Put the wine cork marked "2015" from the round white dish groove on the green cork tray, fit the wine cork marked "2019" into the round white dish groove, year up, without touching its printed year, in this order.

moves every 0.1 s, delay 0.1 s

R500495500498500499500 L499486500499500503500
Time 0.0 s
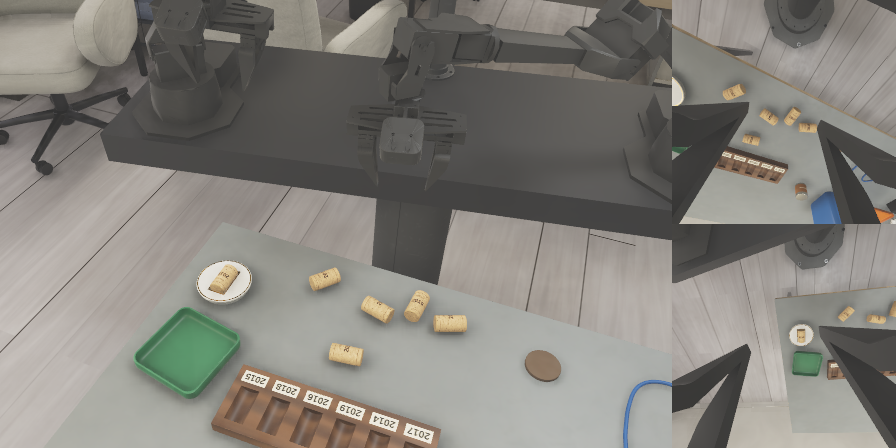C543 R462601428500600501598500479066 L526628404502600501598498479066

R500500497499497499500
R499509492499492499500
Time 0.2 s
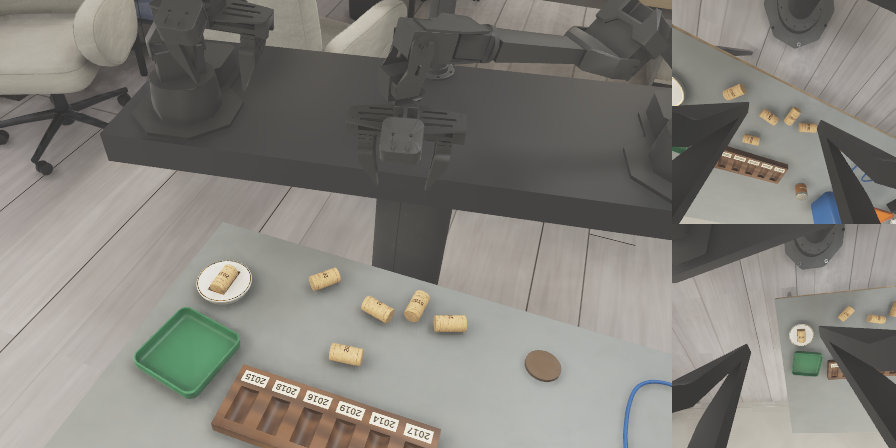C543 R462601428500600501598500480066 L526628404502600501598498479066

R498522484499483499500
R497535476500475499500
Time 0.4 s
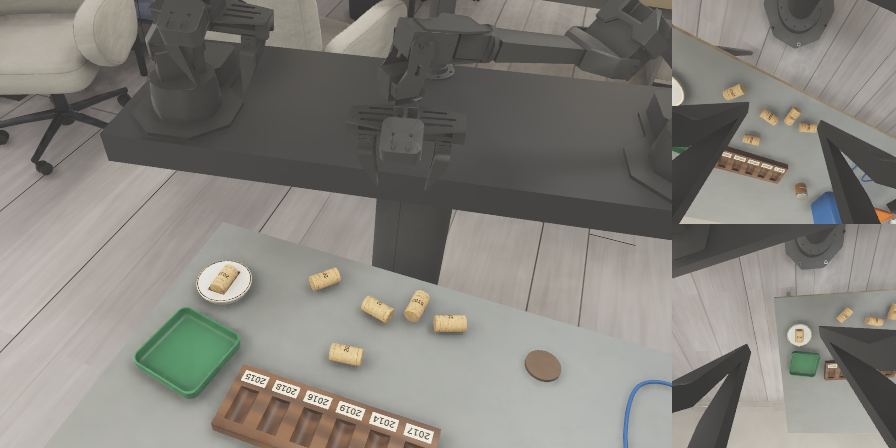C543 R462603426500600500599500488066 L526628404502600501598498479066

R497544470500468499500
R497548466500464499500
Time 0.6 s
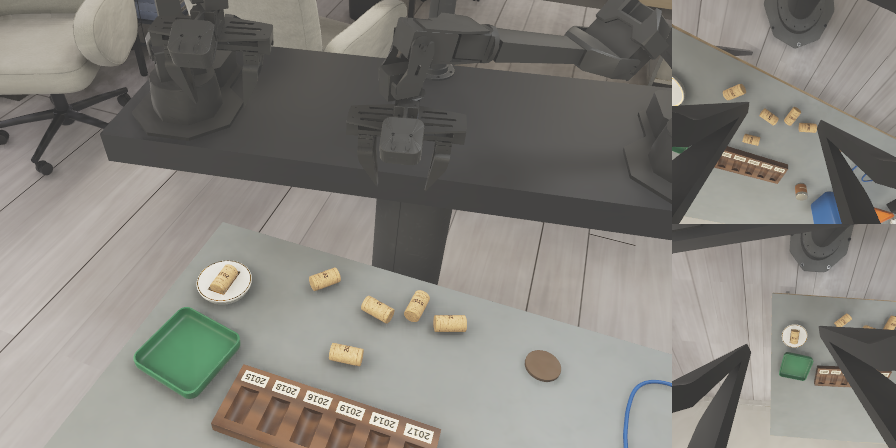C543 R462610422501600500600499505066 L526628404502600501598498479066

R497550464499463499500
R497550463498462499500
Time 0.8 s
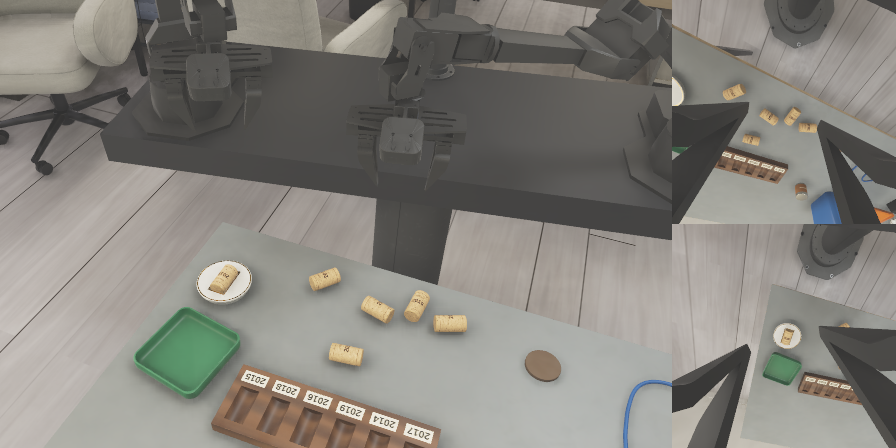C543 R462615418501600501598499521066 L526628404502600501598498479066

R497552461498462498500
R496554458498462498500
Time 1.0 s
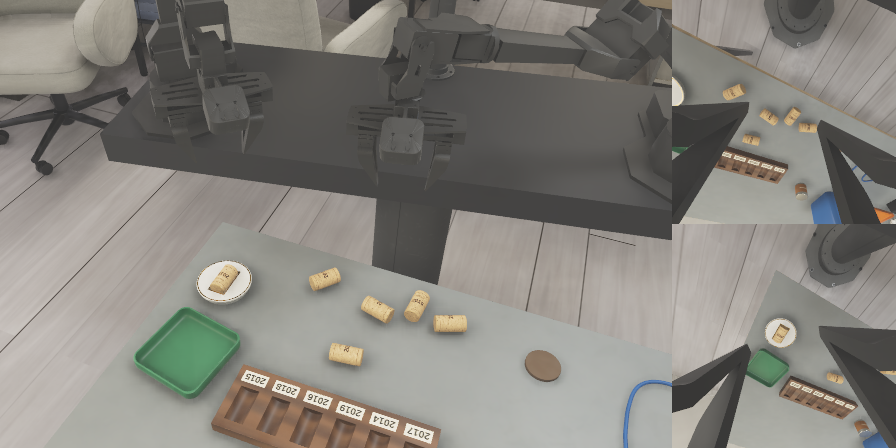C543 R461625411502600500588499547066 L526628404502600501598498479066

R496554458498462499500
R497552459497463499500
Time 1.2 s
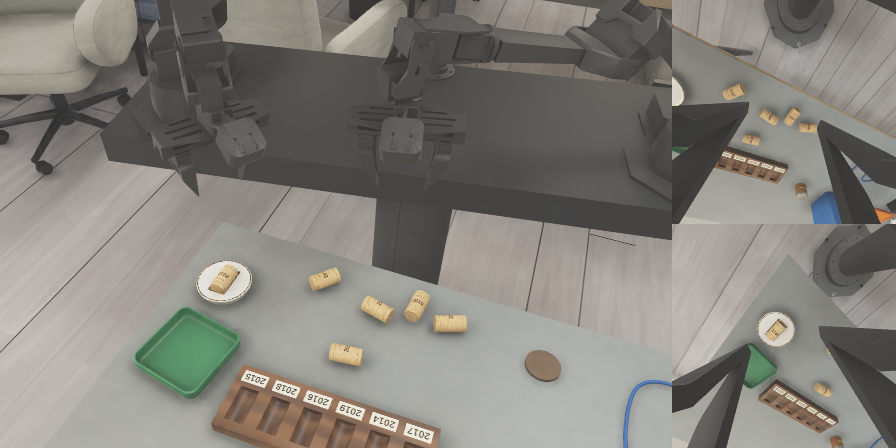C543 R461635405502600501576498565066 L526628405502600501598499479066

R498545465497465499500
R499536472497470498500
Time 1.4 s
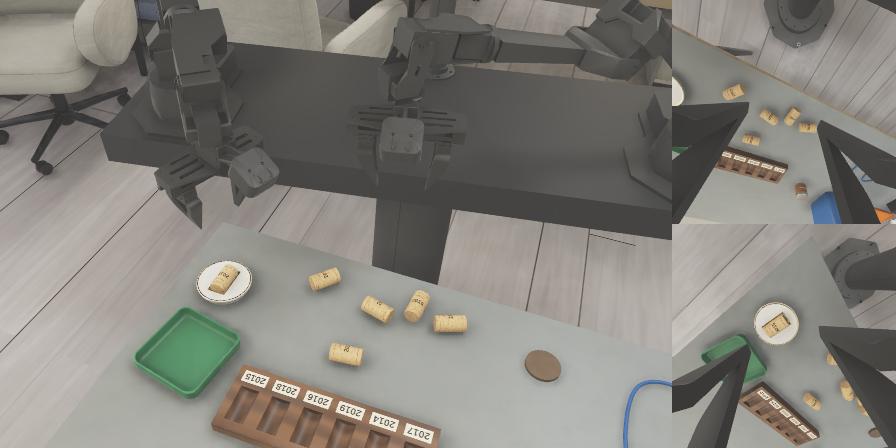C543 R460643400502600501561498579066 L526628405502600501598499479066

R499526479497476498500
R500518484497483499500
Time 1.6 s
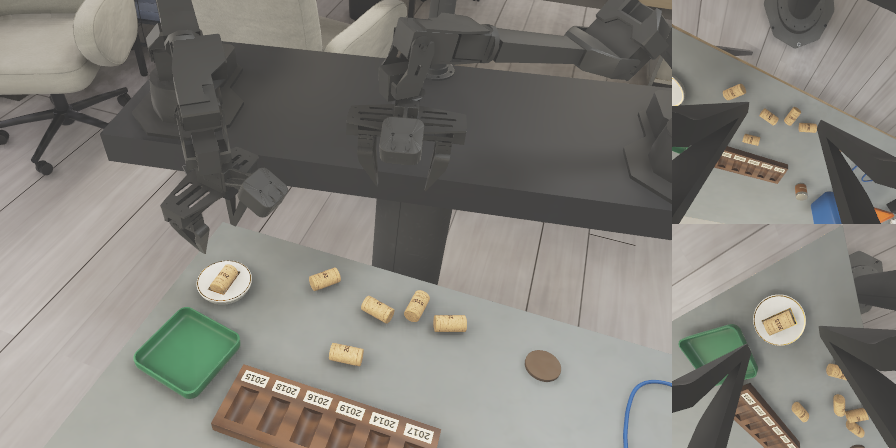C543 R460649397503600501548498588066 L526628405502600501598499479066

R500510488497489499500
hold
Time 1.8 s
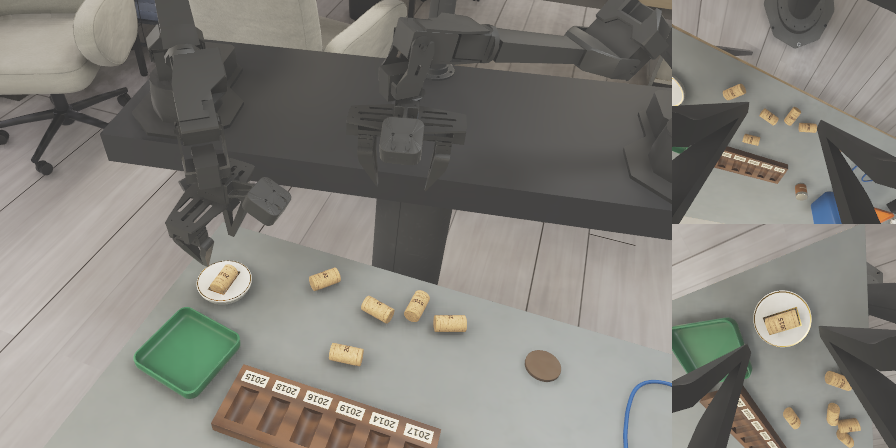C543 R460652396503600500541498591066 L526628405502600501598499479066

hold
hold
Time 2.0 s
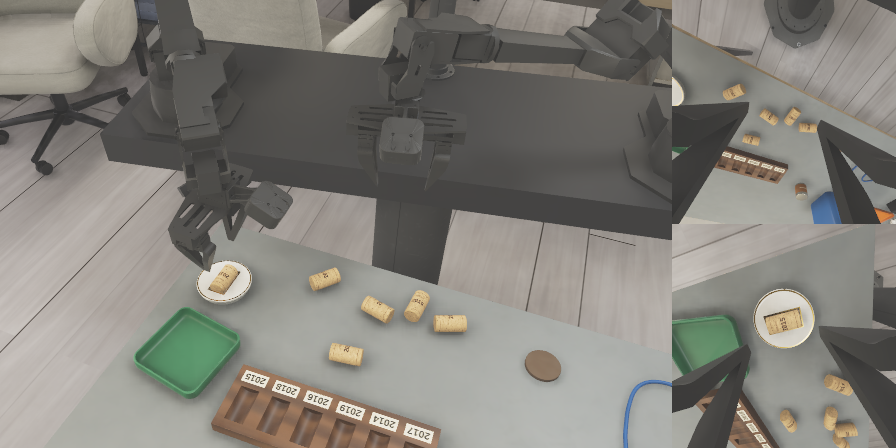C543 R460652395503600500539499592066 L526628405502600501598499479066

hold
R500506496
R500516498498501499496
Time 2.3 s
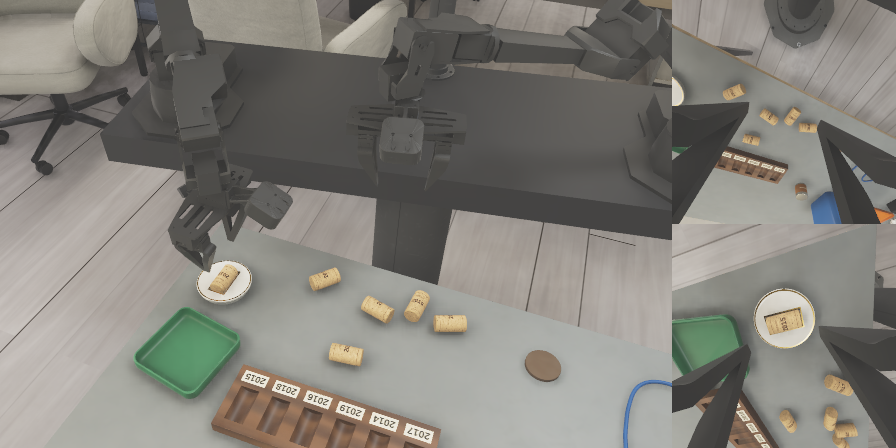C543 R460652395503600500539499592066 L526628405502600501598499479066

R499525500499501499500
R499529502
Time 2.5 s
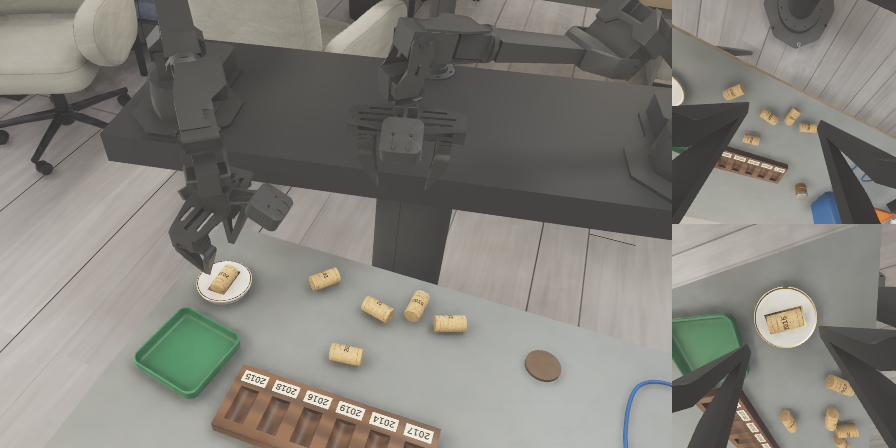C543 R460655395504600499539499592062 L526628405502600501598499479066

R499526501
R499522500
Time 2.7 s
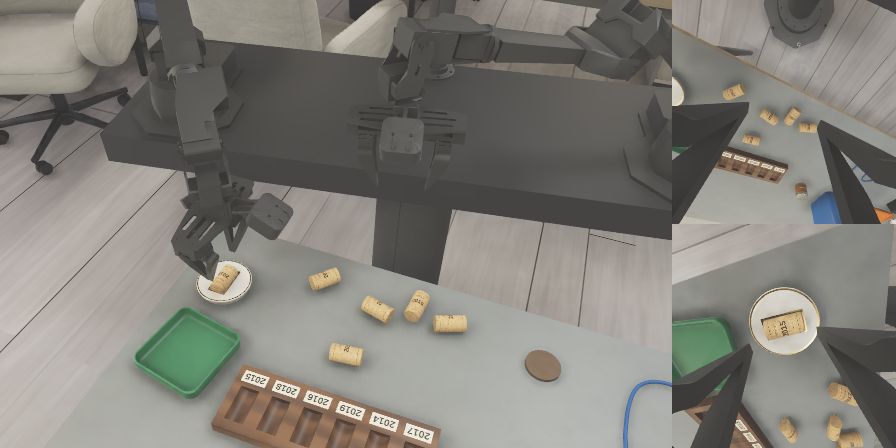C543 R460660395504600499540499592062 L526628405502600501598499479066

R499515499
R499509499499500499497
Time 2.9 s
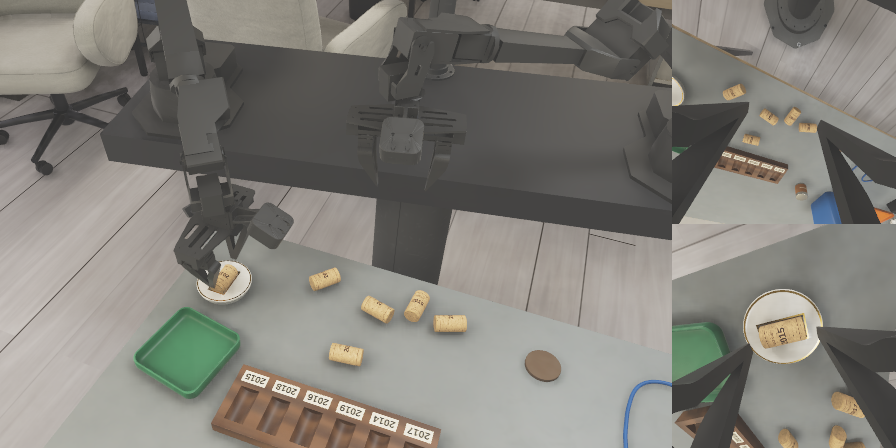C543 R460663395504600500540499592062 L526628405502600501598499479066

R499504499499500499497
hold
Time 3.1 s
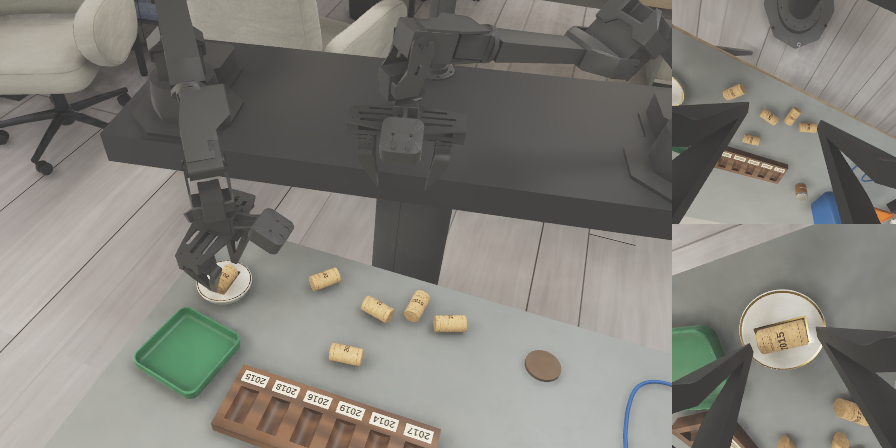C543 R460665395504600500539499592059 L526628405502600501598499479066

hold
R500499498499500500480
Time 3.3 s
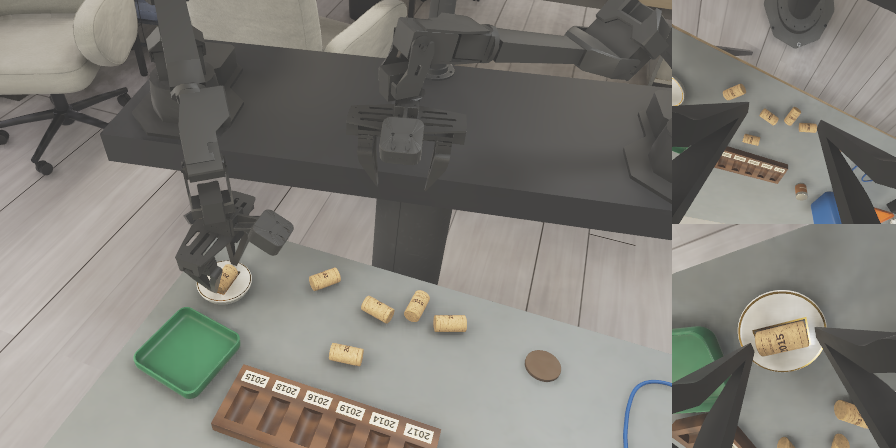C543 R460665396504600499539499592059 L526628405502600501598499479066

hold
hold
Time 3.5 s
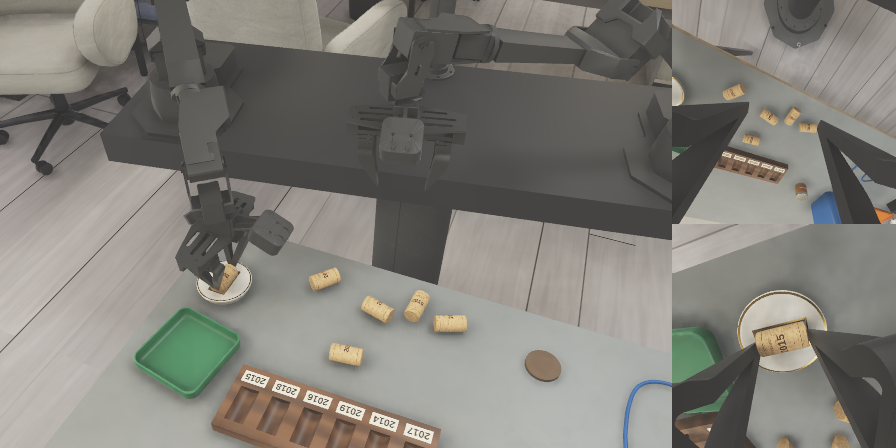C543 R460666396504600499539499592043 L526628405502600501598499479066

hold
R500478494497500499500
R500459488495501498490
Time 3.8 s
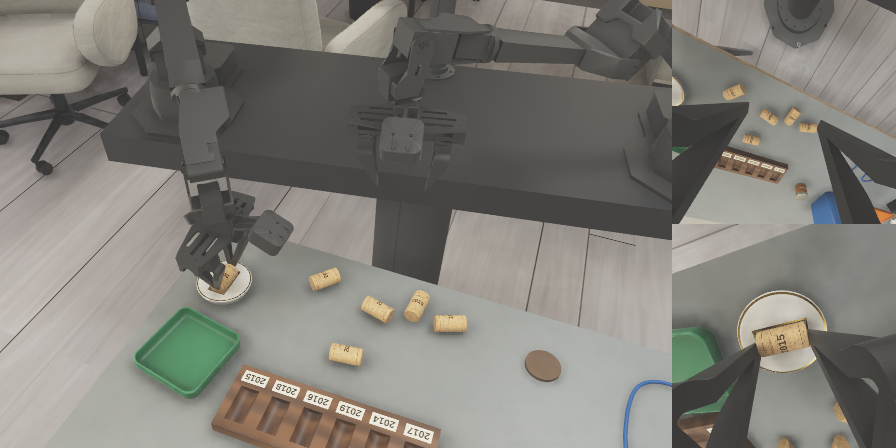C543 R460666396504600499539499592043 L526628405502600501598499479066

R498449479495507498500
R494446466495514499500
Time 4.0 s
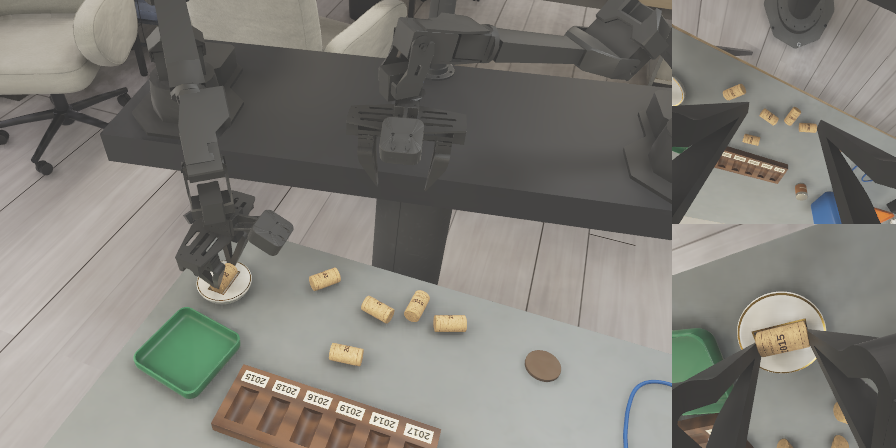C543 R459664396504600501540498592043 L526628405502600501598499479066

R489456451497520499500
R484468440499521500500
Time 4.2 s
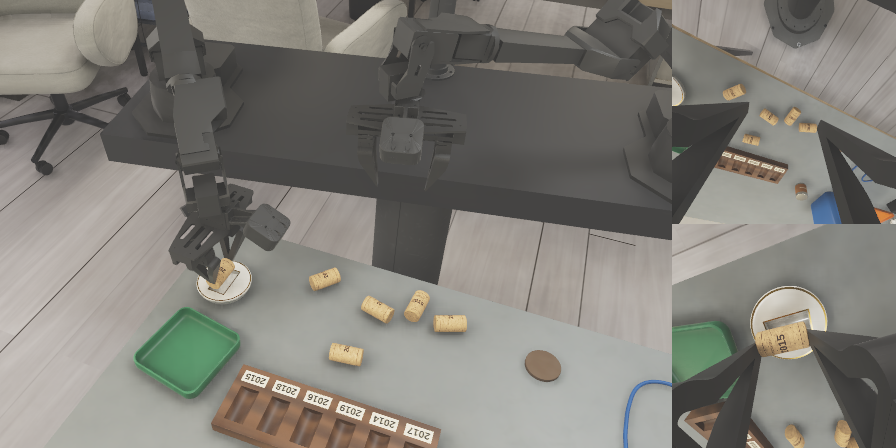C543 R459657391504600499547499588043 L526628404502600501598499479066

R481485437501521500500
R481494441501520500500
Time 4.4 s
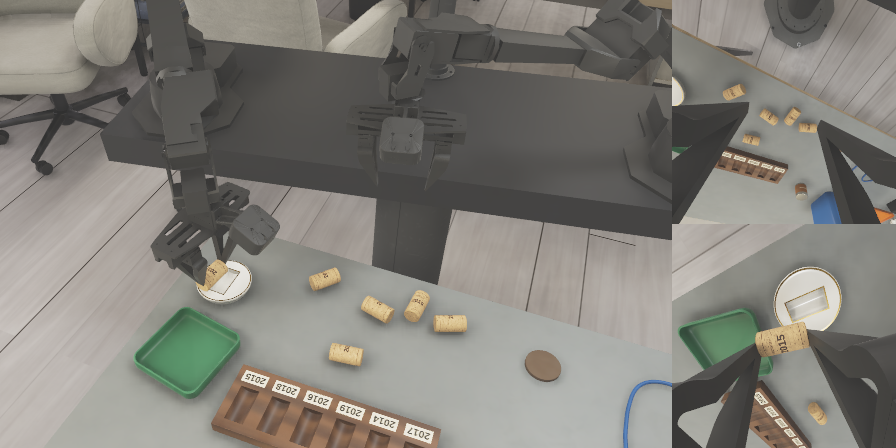C543 R457652382504600498557499582043 L526628405502600501598499479066

R484501450500518500500
R488506461500517500500
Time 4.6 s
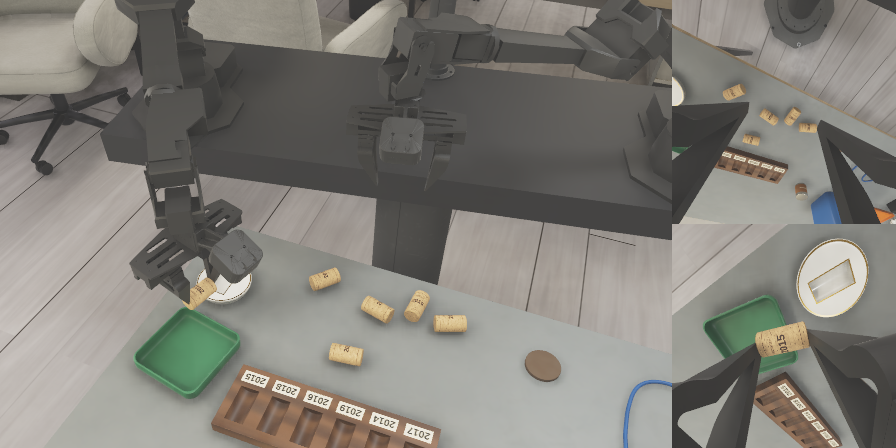C543 R454652373504600499566498575043 L526628405502600501598499479066

R492510472499514500500
R495510480498511500500
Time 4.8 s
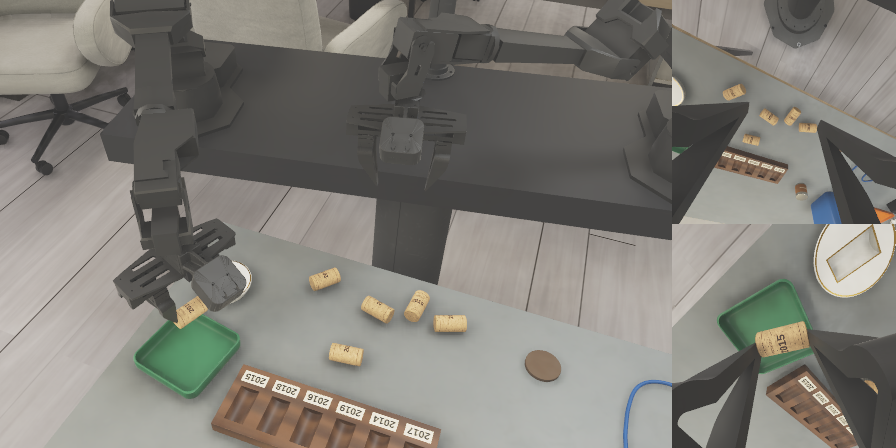C543 R453654368504600500571498571043 L526628405502600501598499479066

R497505487
hold
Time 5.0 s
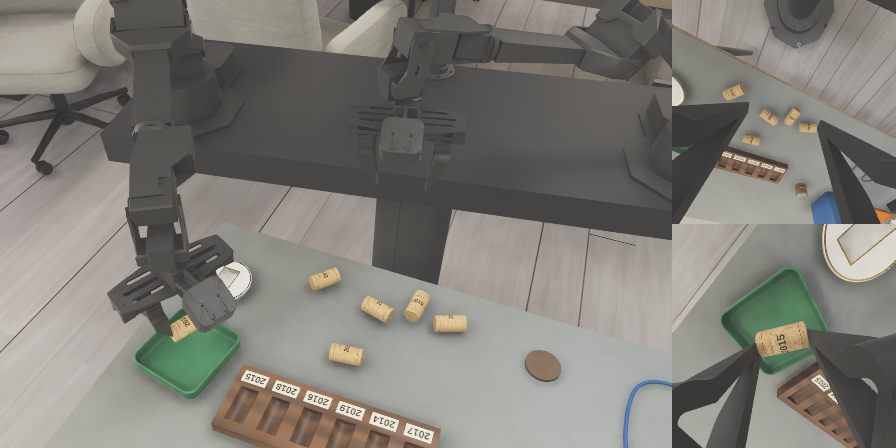C543 R452657366504600500575497566043 L526628405502600501598499479066

R499495493
hold
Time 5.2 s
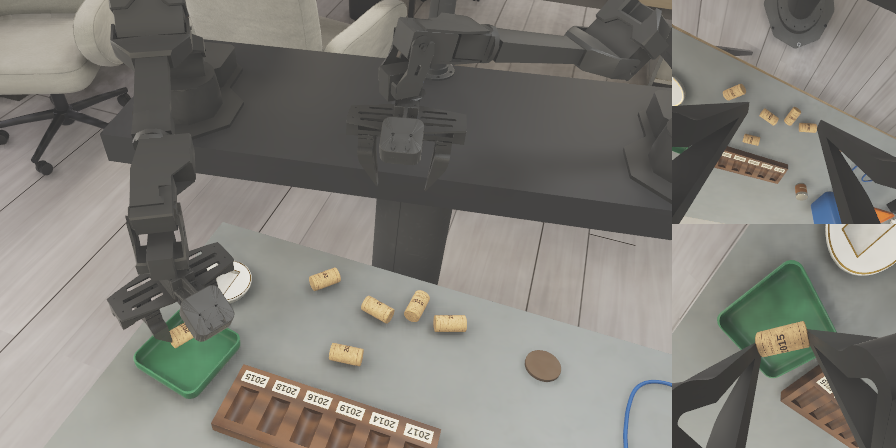C543 R452658365504600500577497564043 L526628405502600501598499479066

R499493494
hold
R499494494
R499500493
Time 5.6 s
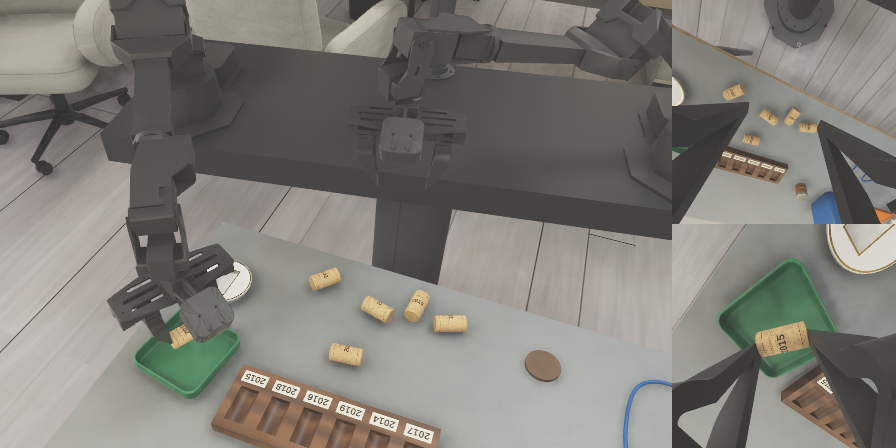C543 R452658365504600500577497564043 L526628405502600501598499479066

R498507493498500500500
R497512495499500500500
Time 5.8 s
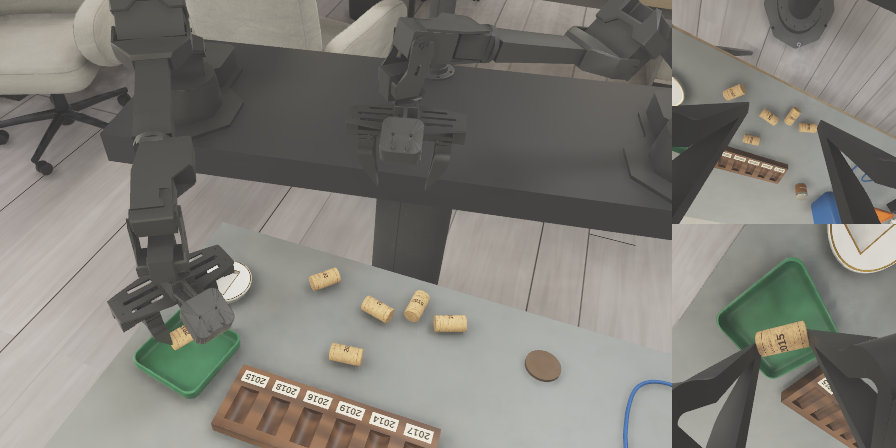C543 R452659365504600500577498564043 L526628405502600501598499479066

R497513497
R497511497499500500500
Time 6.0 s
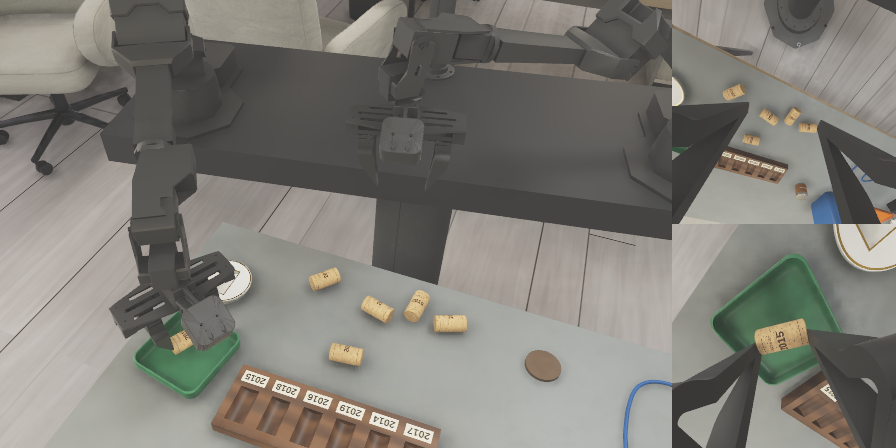C543 R452663364503600500577497564043 L526628405502600501598499479066

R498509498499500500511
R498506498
